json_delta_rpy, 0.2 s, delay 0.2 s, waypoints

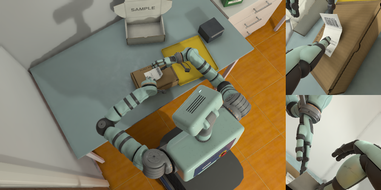R 517 -108 942, 26 75 -61, 20 58 79, 68, tips 12 0 105, 17 80 105, 3 81 105. L 446 -3 887, -19 10 -98, -86 46 21, 24, tips 47 -87 62, 22 -120 81, 3 -126 89. Base. Camera 23 306 2256, 29 -18 -94, -58 -82 -2

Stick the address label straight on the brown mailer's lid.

{"right": {"position": {"x": 0.4, "y": 7.2, "z": 2.1}, "rotation": {"roll": -0.2, "pitch": -0.1, "yaw": 0.4}, "grip": 0.85, "thumb": {"thumb_x": 0.0, "thumb_y": -1.0, "thumb_z": 0.0}, "index": {"index_x": -0.1, "index_y": 0.2, "index_z": 0.0}, "middle": {"middle_x": 0.1, "middle_y": 0.2, "middle_z": 0.0}}, "left": {"position": {"x": -0.9, "y": 0.6, "z": -33.8}, "rotation": {"roll": 0.0, "pitch": -0.1, "yaw": -0.1}, "thumb": {"thumb_x": 0.1, "thumb_y": -0.4, "thumb_z": 0.5}, "index": {"index_x": 0.2, "index_y": 0.2, "index_z": 0.2}, "middle": {"middle_x": 0.0, "middle_y": -3.0, "middle_z": -4.0}}, "base": {"forward": -0.1, "left": 0.2, "turn_left": 0.0}}
